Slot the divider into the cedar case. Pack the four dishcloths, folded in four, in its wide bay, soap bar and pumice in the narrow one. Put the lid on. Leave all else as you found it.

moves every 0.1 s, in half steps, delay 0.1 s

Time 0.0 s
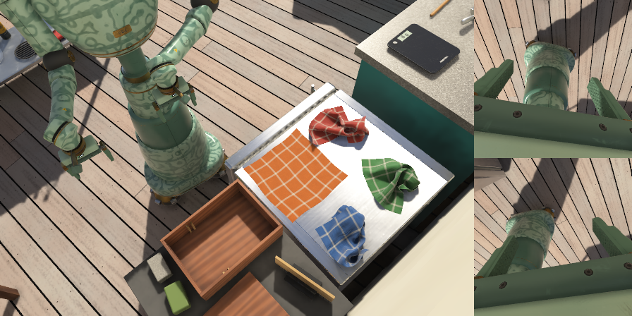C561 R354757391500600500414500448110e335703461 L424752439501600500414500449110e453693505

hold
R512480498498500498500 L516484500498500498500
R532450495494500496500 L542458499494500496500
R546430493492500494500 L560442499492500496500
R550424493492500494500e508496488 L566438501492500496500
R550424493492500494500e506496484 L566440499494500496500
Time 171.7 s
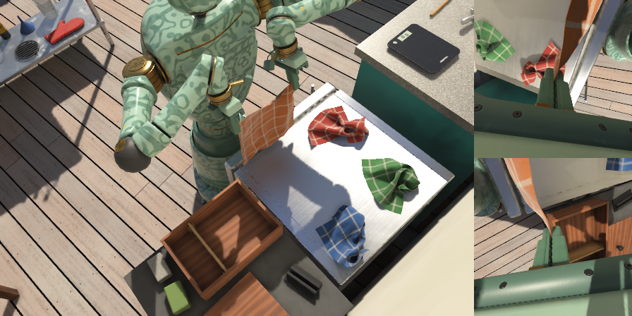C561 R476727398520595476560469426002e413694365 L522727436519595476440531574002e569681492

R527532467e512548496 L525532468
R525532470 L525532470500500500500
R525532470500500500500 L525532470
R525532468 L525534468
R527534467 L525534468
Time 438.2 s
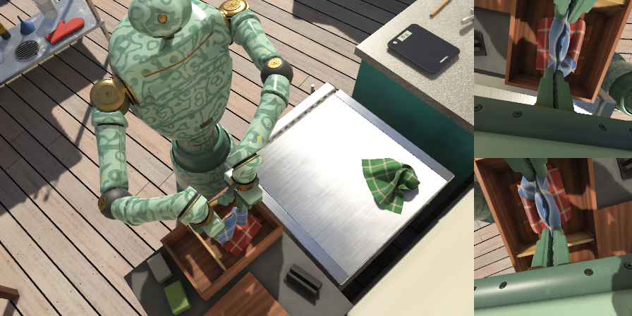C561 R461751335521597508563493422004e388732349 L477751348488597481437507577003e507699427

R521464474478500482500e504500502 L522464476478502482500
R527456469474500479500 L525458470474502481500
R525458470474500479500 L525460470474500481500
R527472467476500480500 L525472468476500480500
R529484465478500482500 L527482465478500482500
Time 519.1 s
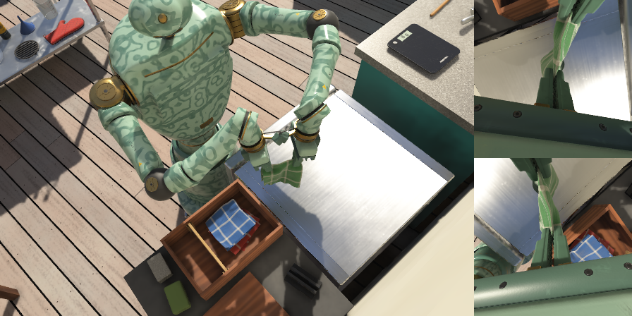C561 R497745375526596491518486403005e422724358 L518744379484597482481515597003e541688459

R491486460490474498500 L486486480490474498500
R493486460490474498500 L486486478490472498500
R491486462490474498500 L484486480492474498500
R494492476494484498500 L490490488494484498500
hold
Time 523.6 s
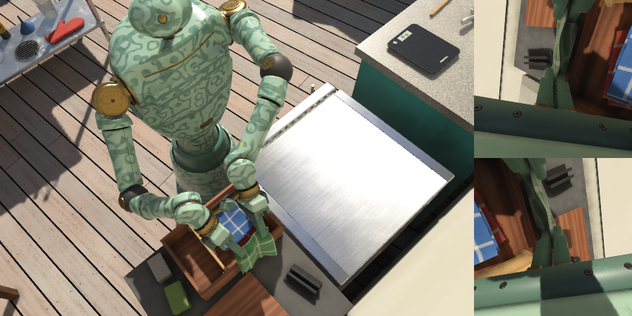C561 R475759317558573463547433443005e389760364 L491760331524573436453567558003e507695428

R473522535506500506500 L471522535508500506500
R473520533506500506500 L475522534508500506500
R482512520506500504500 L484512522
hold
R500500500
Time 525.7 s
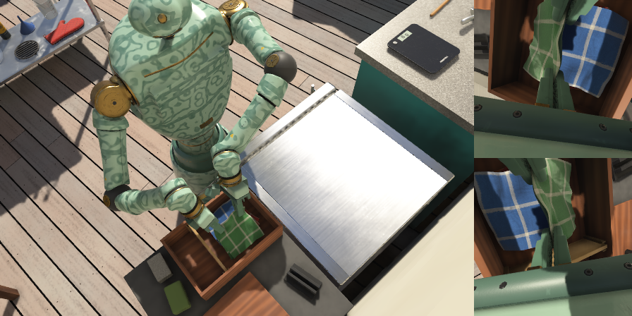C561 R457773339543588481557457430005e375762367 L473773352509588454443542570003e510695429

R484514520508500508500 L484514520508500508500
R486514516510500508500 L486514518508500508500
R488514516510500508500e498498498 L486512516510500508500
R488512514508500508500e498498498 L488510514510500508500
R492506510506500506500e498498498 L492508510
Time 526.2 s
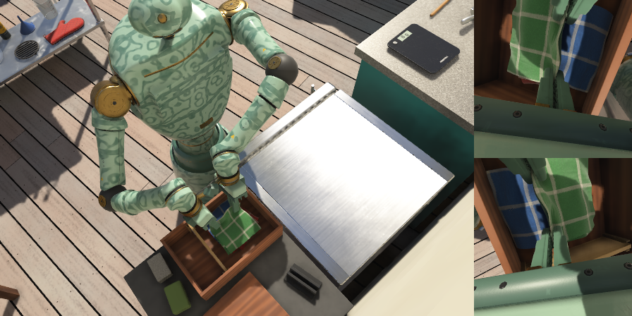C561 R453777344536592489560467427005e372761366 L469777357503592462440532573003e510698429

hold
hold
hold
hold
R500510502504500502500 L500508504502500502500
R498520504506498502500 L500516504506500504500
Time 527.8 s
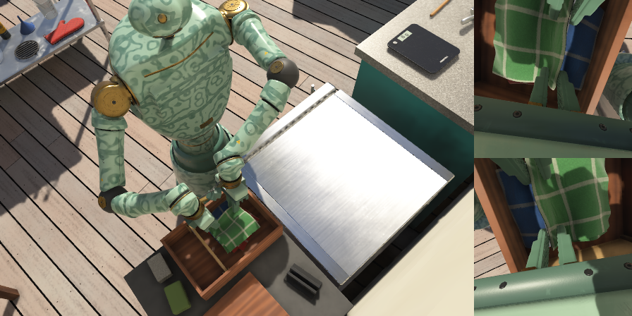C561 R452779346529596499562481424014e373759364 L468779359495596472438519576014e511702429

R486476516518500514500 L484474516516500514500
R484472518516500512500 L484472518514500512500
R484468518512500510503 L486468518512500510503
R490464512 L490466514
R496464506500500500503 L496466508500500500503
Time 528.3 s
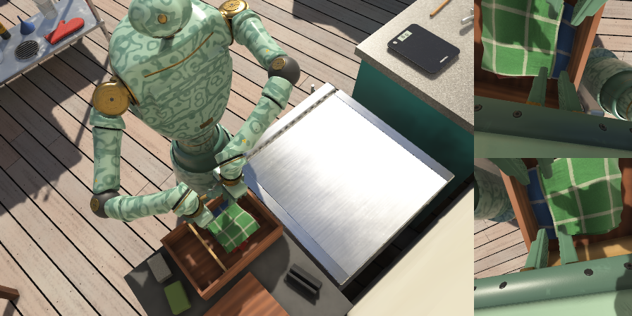C561 R449772350518598512563498422017e373748356 L465772363485598485437502578017e512700429

R496464504 L498466504
R498464502498500498510e504480490 L502464502498500498510
R510460490498500498500e514480490 L516460496498500498500
R520456478496500496510e524476488 L532456489496500496510
R523452472494500496500 L542454485494500496500
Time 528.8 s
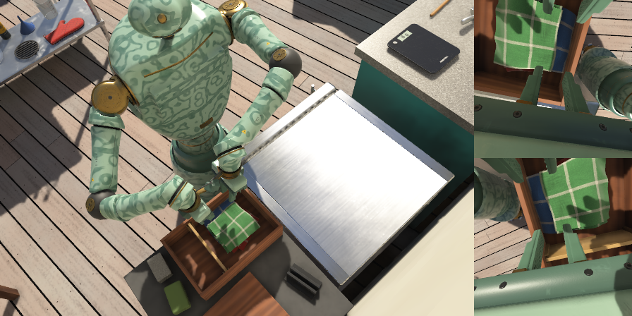C561 R449762349520598510562495422040e374742352 L467762363486598483437505577040e513694431

R523454472494500496504 L542454487494500496503
R513464470494500498500 L544464493498500496500
R503476468494500502503 L546474499500500496503
R499480466494500504500 L546480503502500496500
R499480464494500504503 L546480505502500496504
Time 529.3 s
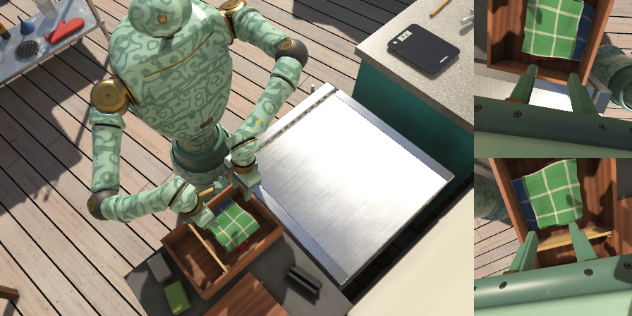C561 R453753341520598505562491422047e379734349 L479752361490597480437509577046e518690435

R497480464494500504500 L546480505500500494500
R497480468494502504500e504472492 L544482503
R500488482e500478494 L526488502502500498500
L510494502
hold
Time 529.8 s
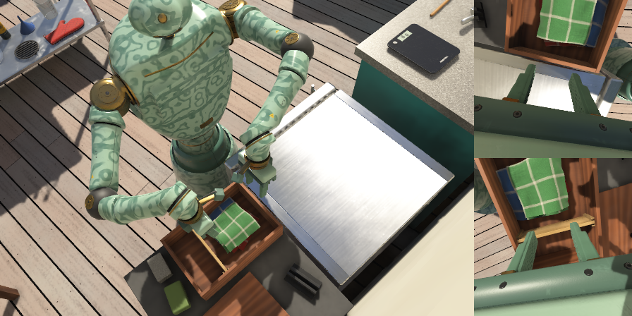C561 R453749333517598501562490422050e381728347 L489748362492598481438510577050e521688438

R498498500
R498498498500502500504 L500498504
R488500488500512502500 L508498518500498498500e508484510
R478500476500524504503 L515496532502498498500
R473500471502530504500 L517494542504500498500
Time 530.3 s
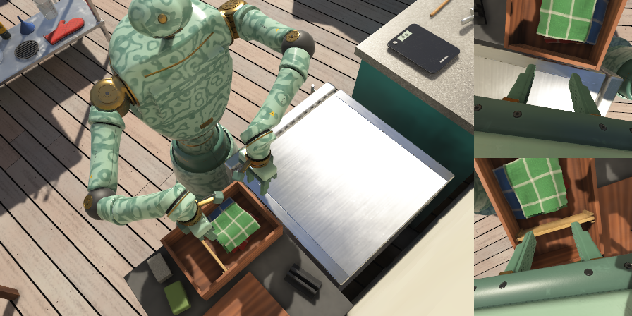C561 R451749331516599500557491419057e380727347 L490748364494598482437510577050e522687439

R475500470502530504503 L519492542504500498500
R475500470500532504500 L521494542506500498500
R473500471500532504504 L519494542
R473502471502530504500 L519494542504500500500
R473500471502530504503 L519492540506500498500
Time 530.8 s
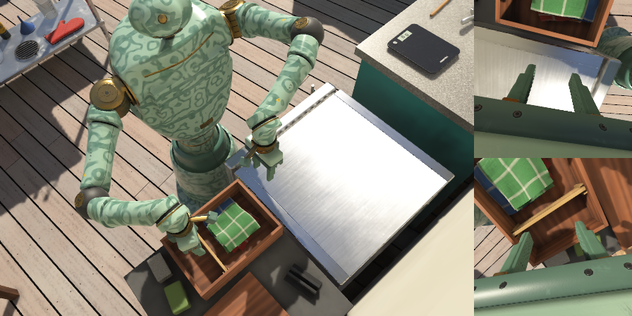C561 R444749323512599497532494405064e376724346 L495747375495599485437509577050e529683447

R473500471502530504500 L519492540506500498500
R473500469502530504503 L519494542504500498500
R473500471500530504500 L519494542504500498500
R475500470500532504500e494496500 L519494542506500498500
R475504472502532502500e494502502 L517494546
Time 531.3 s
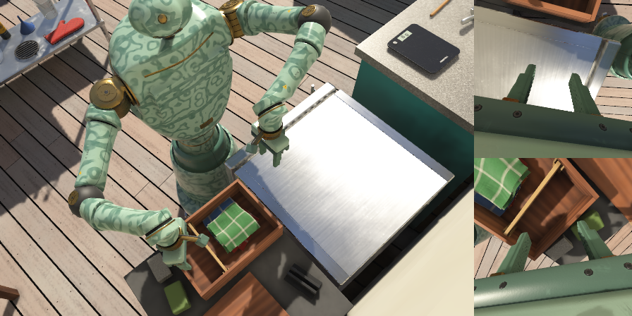C561 R437749315508600496504496400070e373721346 L500745386497599489437507577050e534680455

R476508474502532500503 L519496548504498500500
R476510476500534500500 L519496550504498498500
R478508478500534498500 L519496552506500498500
R478508476500532498500 L519496552
R478508476500532498503 L519496550504500498500
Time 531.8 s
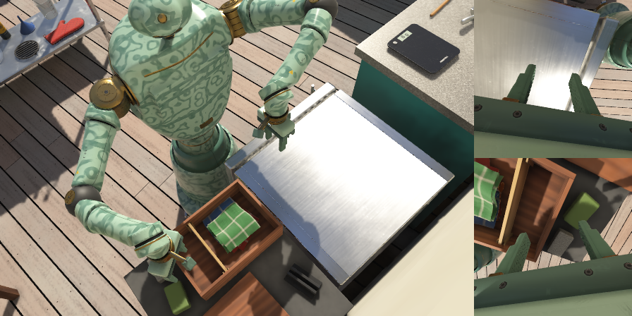C561 R431752308507600495473497404073e370721347 L505744399498600493437504577050e540678464

R478508476500532500500 L519494550504500498500
R478508476500532500500 L519494550506500498500
R478508476500532498500 L519496552
R478510476500534498503 L519498552504500500500
R478508476500534498500 L519496552504500500500
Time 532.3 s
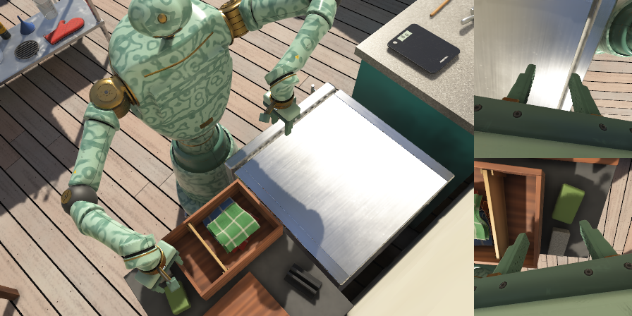C561 R425754301506600494445498416079e368721347 L510743413499600495437503577050e544677476

R478508474502532498500 L519496550506500498500e507492542
R476508474502532498500 L519496550
R478508478500530500500 L517496548504500498500
R488504488498520500500 L511496530
R496500496 L504498512502500500500
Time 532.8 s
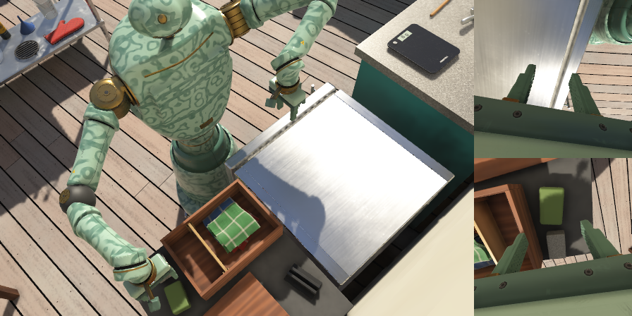C561 R419757295505600493423500436079e367721347 L515742425500600499437501577050e547676489

hold
hold
R506530498504510502493
R512562494508520504485
R514578490508522506500
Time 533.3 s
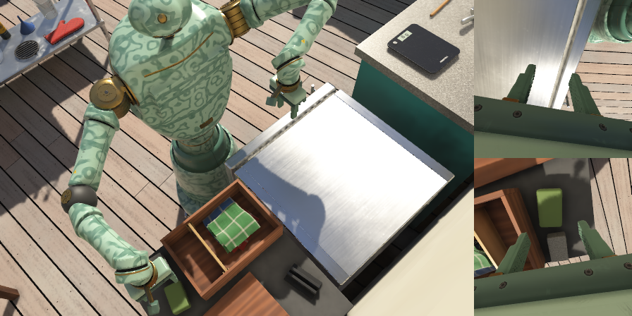C561 R420761294504600494419500441064e367721347 L515742426500600499437501577050e547676490

R514578490508522506500
R508576496506516504500
R504568500504510502500
R500542500
hold
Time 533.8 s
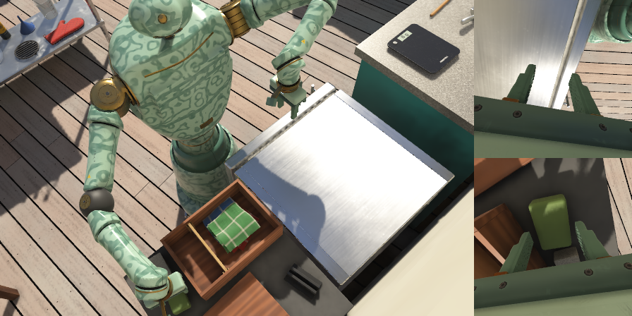C561 R422781292500600501411500454064e376729347 L515742426500600499437501577050e547676490

R498500500
hold
R498496504500500500496
R486486520500496500500
R471476539498492500500
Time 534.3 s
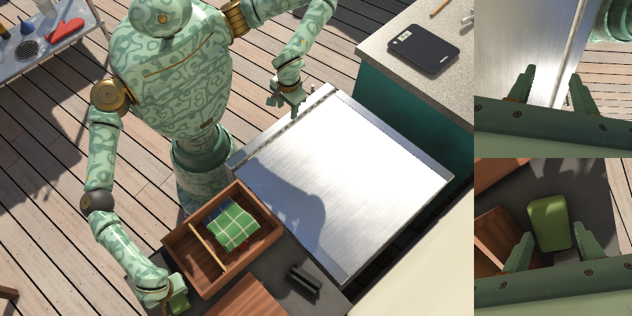C561 R422781293500600500412500453060e376729348 L515743426500600499437500577050e547676490

R461480551498492500500
R459494553500494500500
R461502553502494500500 L500500500
R461502555502494500496
R461502555502494500500
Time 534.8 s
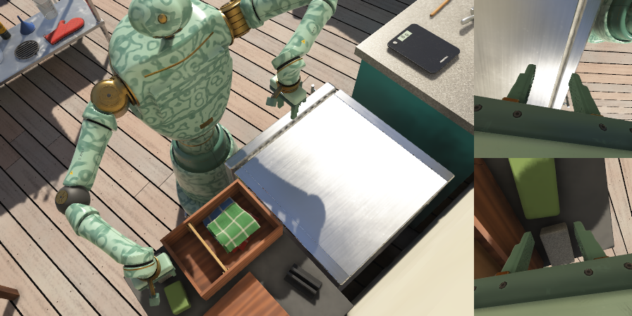C561 R412779305500600499415499448060e358728351 L515743426500600499437500577050e547676490

R463502551502496500500
R477500532
hold
R498500502
hold
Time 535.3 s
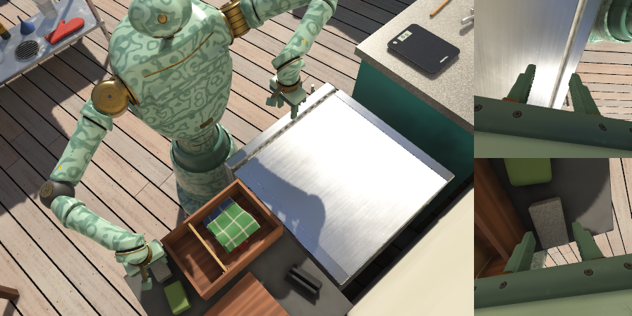C561 R406779314500600500416500446056e347726355 L515743426500600499437500577050e547676490

hold
hold
hold
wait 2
R500500502500500500505
R502506502
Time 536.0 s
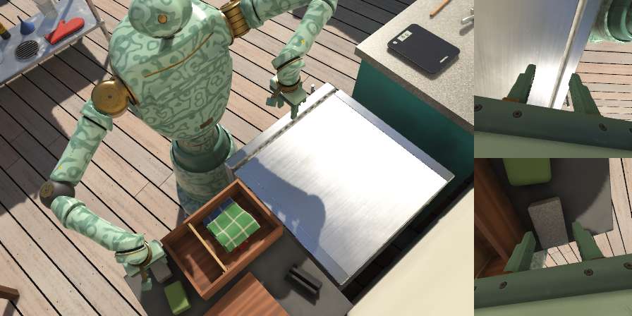C561 R406779314500600500416500446058e347726355 L515743426500600499437501577050e547676490

R502510502500498500500
R502510502
R504510504
R504510504500498500500
R502510502
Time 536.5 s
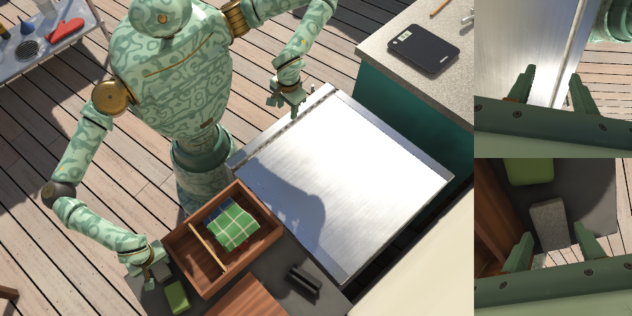C561 R407782314500600500417500445061e347727355 L515743426500600499437501577050e547676490

R500510502
R500510502
R500510502
R500510500
R500510500
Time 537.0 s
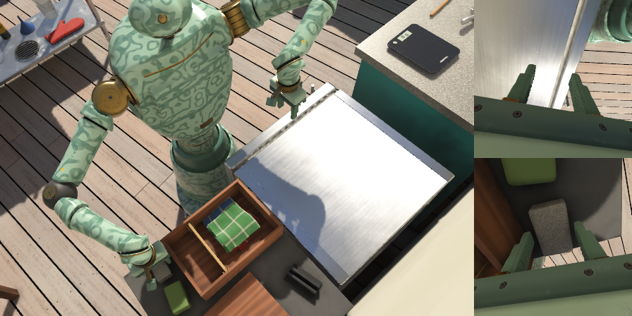C561 R407785315500600500417500444061e348728355 L515743426500600499437501577050e547676490

R500510500
R500512502
R500512502
R500510500
R498510500
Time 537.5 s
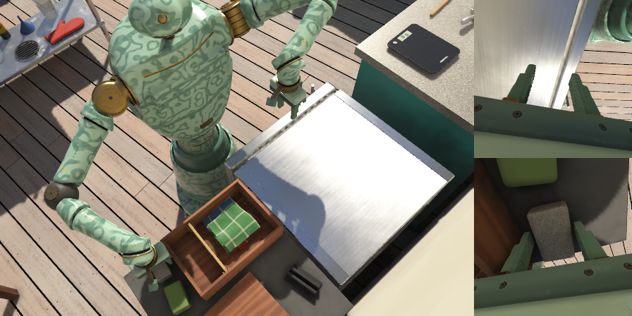C561 R407788315500600500417500444061e348729356 L515743426500600499437501577050e547676490

R498510500
R500506500
hold
hold
R498498502500500500496
hold
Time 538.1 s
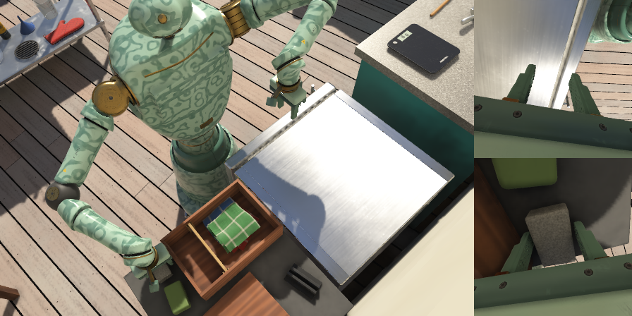C561 R407790314500600500417500444061e348730356 L515743426500600499437500577050e547676490

R500500502500500500496
R500500500
R500500500500500500496
hold
R500498502500500500496
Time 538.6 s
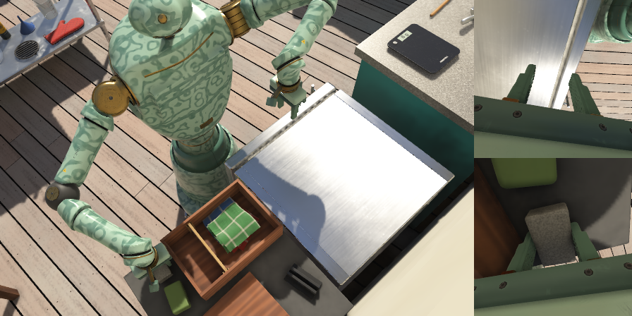C561 R407790314500600500417500444050e348730356 L515743426500600499437500577050e547676490

hold
R500498500500500500496
hold
hold
R498478500
R498458500500500498500
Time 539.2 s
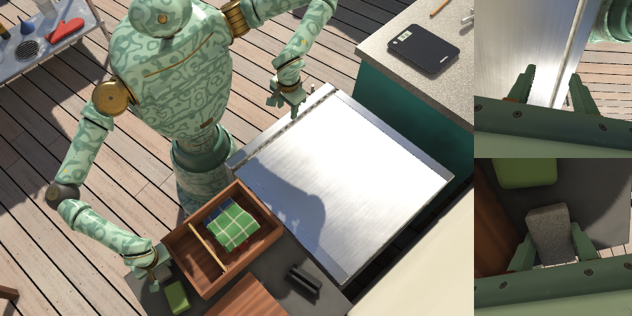C561 R407790314499600500417500444049e348730356 L515743426500600499437500577050e547676490

R498450498
R498450500500498500500
R500450500500494500500
R500452502500488500500
R502452502500484500500
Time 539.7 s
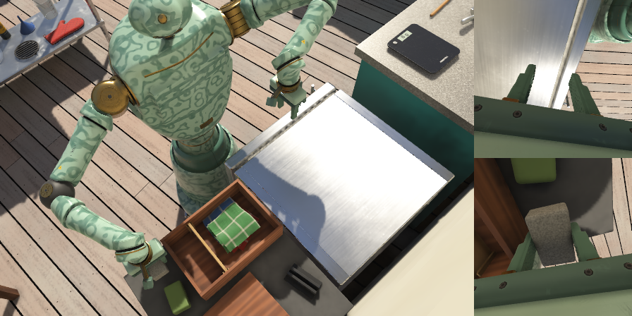C561 R407778314501600500418500442049e347726355 L515743426500600499437500577050e547676490

R502450502500484500500
R502450502500484500500
R504454504500484500500
R510470508500476500500
R516486512500468500500
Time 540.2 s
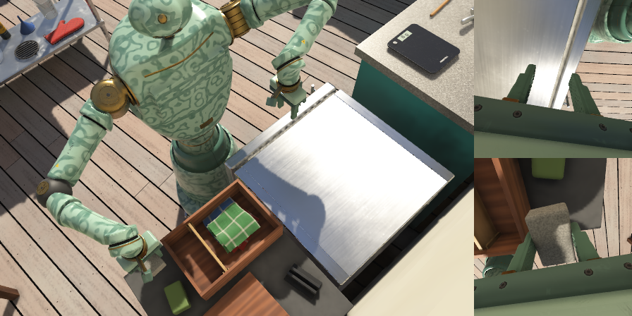C561 R408764315501600500429500430049e347721354 L515743426500600499437500577050e547676490

R520494516500464500500
R520494516500462500500
R520494516500462500500
R522496516500464500500
R520494516498464500500
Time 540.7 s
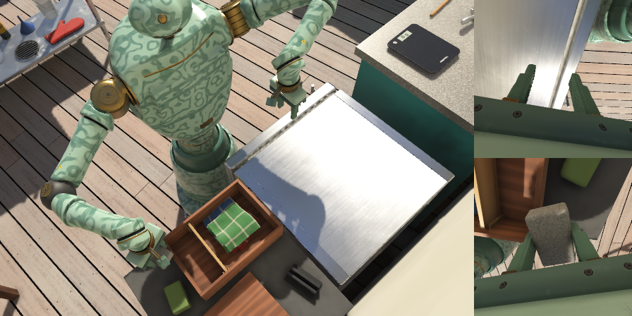C561 R413763319501600500457501410049e350722353 L515743426500600499437501577050e547676490

R520494516498464500500e516512496
R520494516500462500500
R520496516500464500500
R518498514500464500500
R516502514500464500500
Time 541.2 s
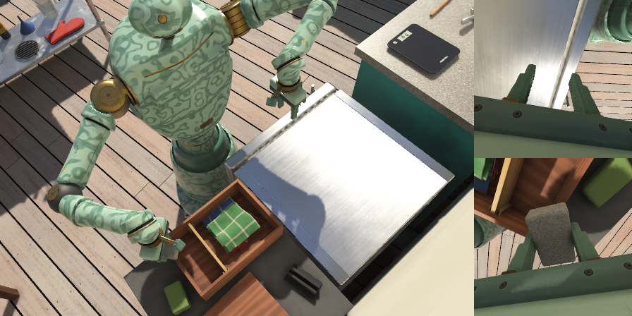C561 R419762322501600500490500400049e354724351 L515743426500600499437500577050e547676490

R514504512500466500500
R514504512500466500500
R514504512500466500500
R514504512500466500500
R514504512500466500500
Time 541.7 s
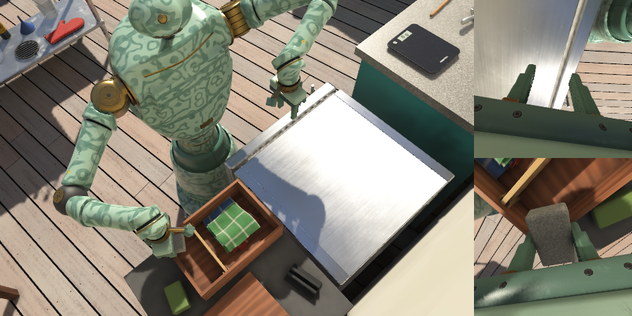C561 R423763325501600500523500403049e358727351 L515743426500600499437500577050e547676490

R516504514498466500500
R516504514498464500500e516518500
R514504512500464500500
R514504512500466500500
R514504512500470500500
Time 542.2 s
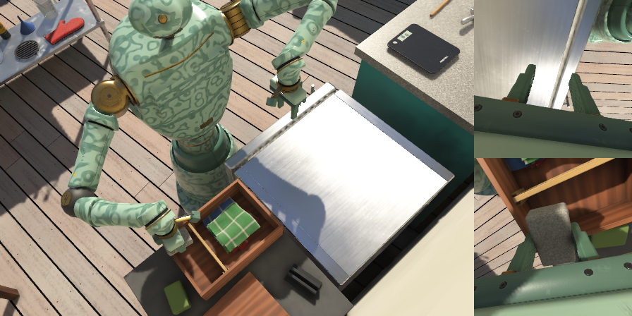C561 R427765328500600500553500415049e361731351 L515743426500600499437500577050e547677490

R508502508500480500500
hold
hold
hold
R500504500
R500508500
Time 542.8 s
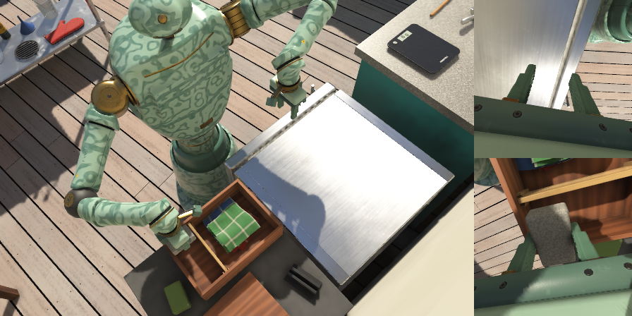C561 R429765330500600500563500422049e363732351 L515743426500600499437501577050e547676490

R498510500
R498510500
R500510500
R500510502
R500512502
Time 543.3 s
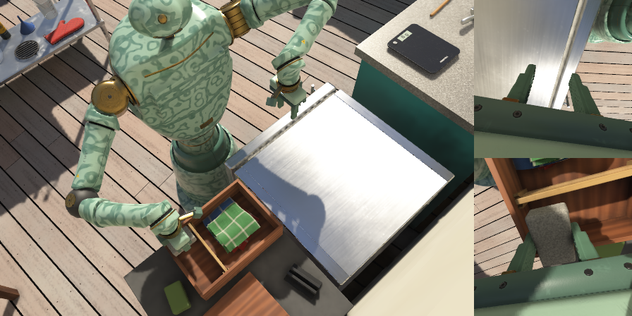C561 R429768329500600500563500422049e363734351 L515743426500600499437501577050e547677490

R498510500
R498510500
R500510502
R500510502
R500510500
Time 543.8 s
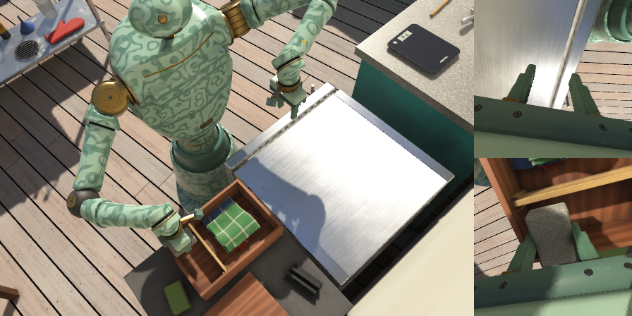C561 R429771330500600500563500422049e363736352 L515743426500600499437501577050e547677490

R500510500
R500510500
R498510500
R498510502
R500510502e504514506
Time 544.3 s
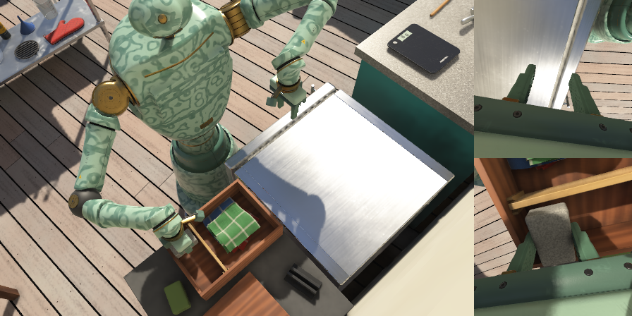C561 R429774329500600500563500422049e363738353 L515743426500600499437500577050e547677490

R500510500
R500510500
R500510502
R500510502
R500510500
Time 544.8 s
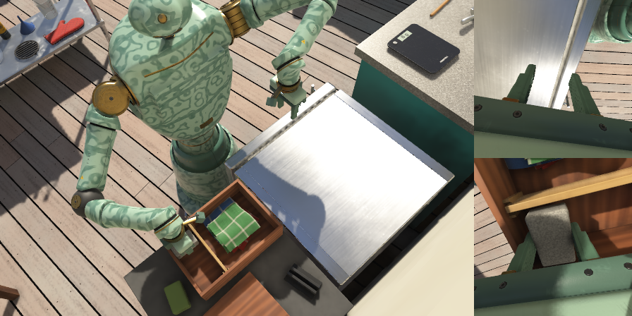C561 R429777330500600500563500422049e363740354 L515743426500600499437500577050e547676490

R500510500
R498510500
R498510500
R500510502
R500510502
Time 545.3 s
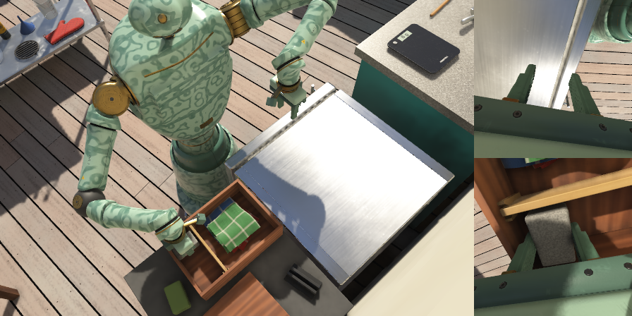C561 R429780329500600500563500422049e363742355 L515743426500600499437500577050e547676490

R500510502
R500510500
R500510500
R500510500
R500510502
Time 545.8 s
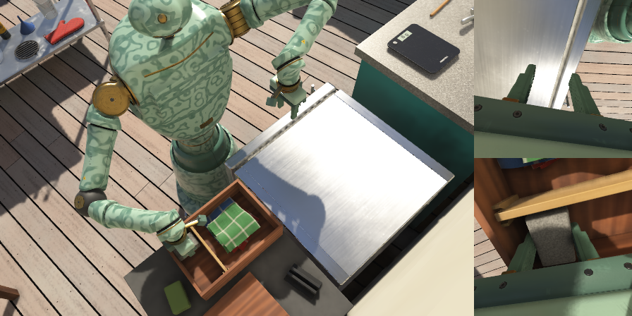C561 R429784329500600500563500422049e363744356 L515743426500600499437501577050e547676490

R498510502
R498510502
R500510500
R500510500
R500510500
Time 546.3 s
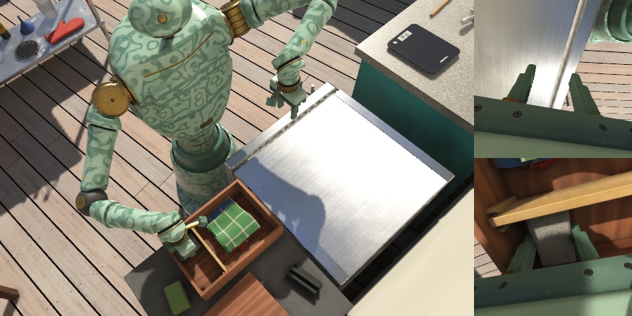C561 R429787330500600500563500422049e363746357 L515743426500600499437501577050e547676490

R500510500
R500510502
R500498500
hold
hold
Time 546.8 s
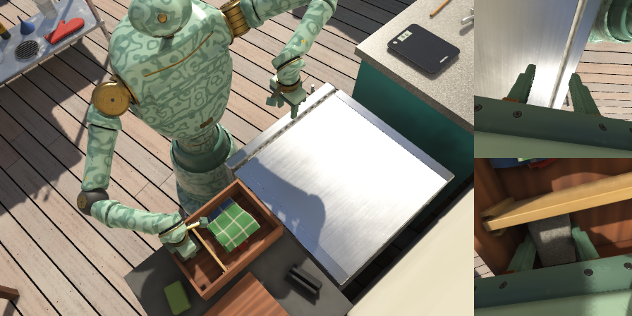C561 R429788329500600500563500422049e363747357 L515742426500600499437501577050e547676490

hold
hold
hold
R498500502500500500510
R498500502500500500507
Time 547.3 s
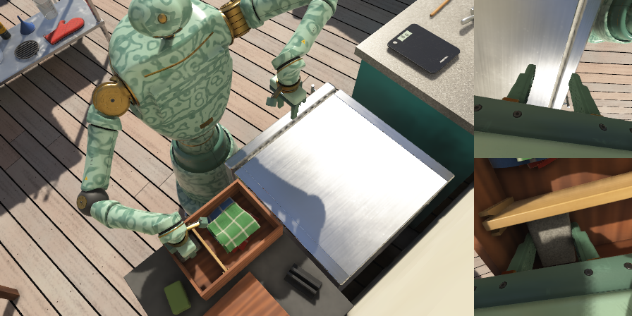C561 R429788329500600500563500422049e363747357 L515743426500600499437500577050e547676490

hold
R500498500
hold
hold
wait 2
R500472502
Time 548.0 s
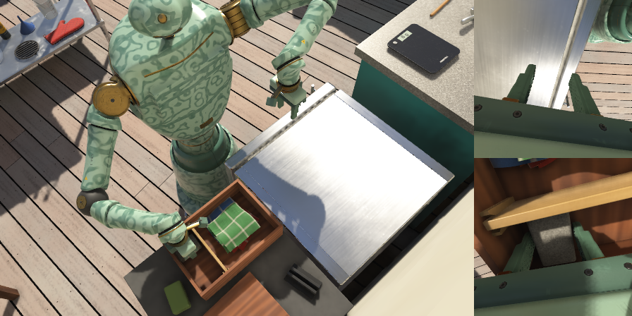C561 R429788329500600500563500422056e363747357 L515743426500600499437500577050e547676490

R500446502
R500434500
R500434500
R500434500
R500438500
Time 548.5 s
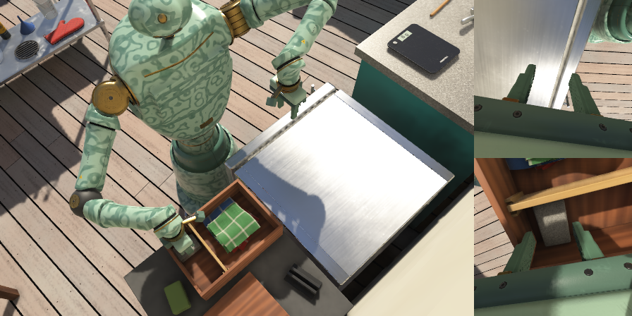C561 R429774329500600500563499422056e363738353 L515743426500600499437500577050e547676490

R498462500
hold
hold
hold
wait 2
R496494478500504502509
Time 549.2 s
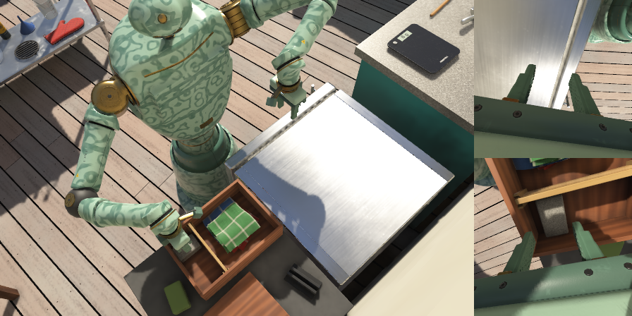C561 R429767329500600500563500422056e363733351 L515743426500600499437500577050e547676490

R489488456500508502519
R487488446500508500500
R485488444500508500510e514498496
R485486446500508500500e518500496
R487490446498508500504
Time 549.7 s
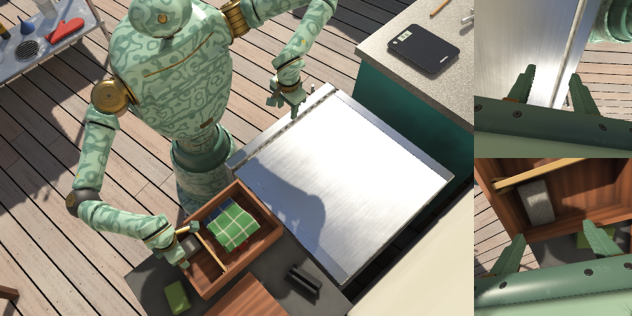C561 R426765319500600501558501419085e365731350 L515743426500600499437501577050e547676490

R491500444498508500500
R493512442498508500505
R495518442498510500500
R495520440498510500505
R495518440498510500500
